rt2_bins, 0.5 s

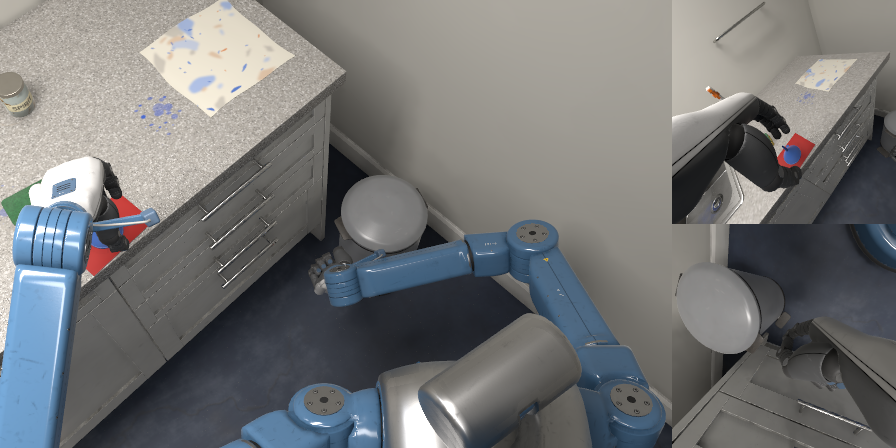R 634 236 447, 89 34 -31, -24 -24 -94, 0, tips 47 111 134, 41 156 172, 7 57 91, -14 53 83, -31 53 77. L 380 598 1096, 11 -7 -99, -94 -34 -8, 70, tips 22 -21 176, 34 -112 178, 9 -112 178, -14 -57 94, -31 -55 85. Camera -135 283 2102, 45 -4 -89, -2 -100 4

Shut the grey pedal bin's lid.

1 128 128 128 128 128 128 255 128 128 128 128 128 128 128 128 128 128 128 128 128 128 128 128 128 128 128 128 128 124 128 128 128 128 128 128 128 128 128 128 128 128 128 128 128
